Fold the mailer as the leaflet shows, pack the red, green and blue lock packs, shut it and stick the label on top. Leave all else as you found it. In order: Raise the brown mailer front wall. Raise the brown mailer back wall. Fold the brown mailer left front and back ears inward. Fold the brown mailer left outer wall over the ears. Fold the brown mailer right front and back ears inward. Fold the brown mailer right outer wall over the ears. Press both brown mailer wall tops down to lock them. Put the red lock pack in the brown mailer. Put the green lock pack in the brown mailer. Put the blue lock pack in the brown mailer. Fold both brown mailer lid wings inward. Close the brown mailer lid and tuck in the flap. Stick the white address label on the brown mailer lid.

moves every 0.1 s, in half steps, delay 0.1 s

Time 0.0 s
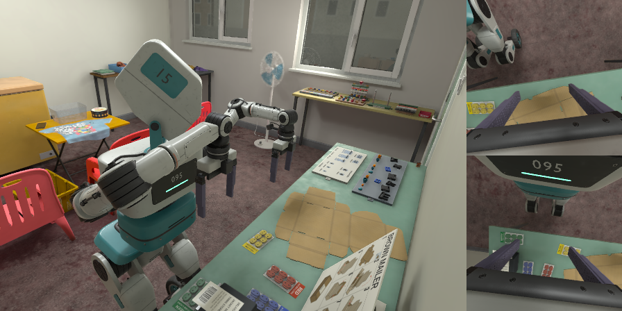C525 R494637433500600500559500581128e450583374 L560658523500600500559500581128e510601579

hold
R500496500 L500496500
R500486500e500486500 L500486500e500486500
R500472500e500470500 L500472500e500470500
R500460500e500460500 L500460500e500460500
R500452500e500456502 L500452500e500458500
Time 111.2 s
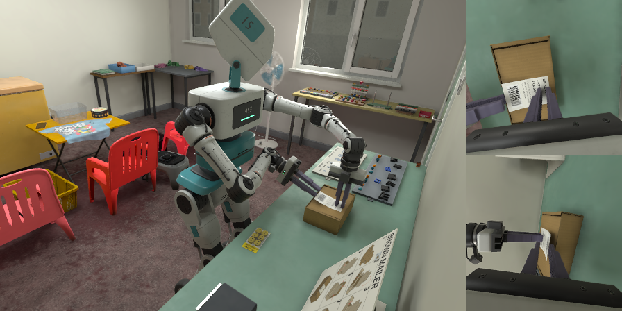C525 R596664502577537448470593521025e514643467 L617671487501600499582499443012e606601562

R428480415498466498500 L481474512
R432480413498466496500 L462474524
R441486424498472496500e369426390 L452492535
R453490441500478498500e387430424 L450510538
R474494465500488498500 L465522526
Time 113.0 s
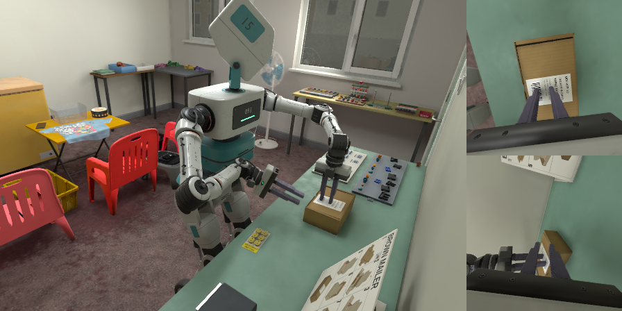C525 R574658478591534476467594509025e476624429 L606671496501600499582499443027e610601571

hold
L498488500
L500460504502500504533
L517440530500500502500
L533438563
L545452584
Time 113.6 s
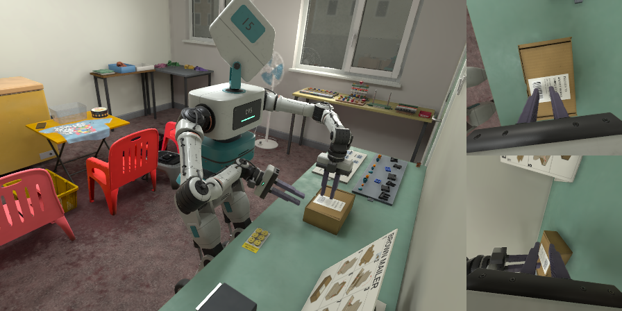C525 R575658477591534476467594510025e476624429 L607664498500600500582500443027e611598574

L548464591
L549470597e510480591
L549470595
L541476580
L531482561
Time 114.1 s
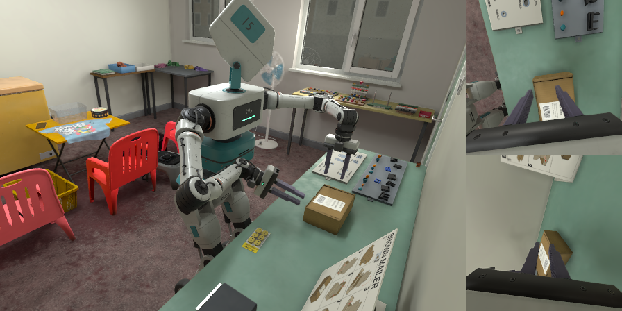C525 R575658478591534476467594510025e476624429 L620653523500600499582500443060e614593598

L518490532
hold
L500500500
hold
hold
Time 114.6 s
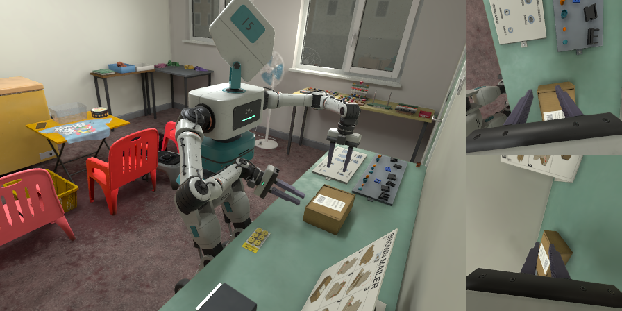C525 R575658478591534476467594510025e476624429 L624651531500600500582500443060e613592606

hold
hold
hold
hold
hold
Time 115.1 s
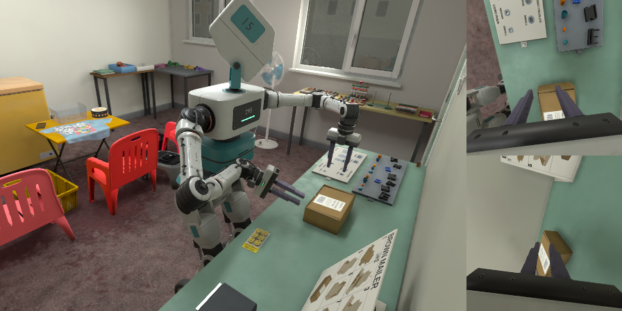C525 R575658478591534476467594510025e476624429 L624651531500600500582500443060e613592605

hold
hold
hold
hold
hold
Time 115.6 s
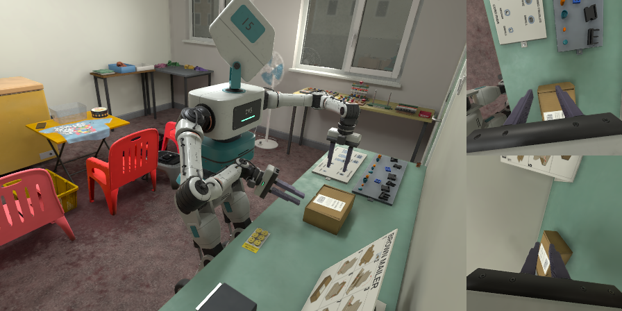C525 R575658478591534476467594510025e477624429 L624651531500600500582500443060e613592605

done
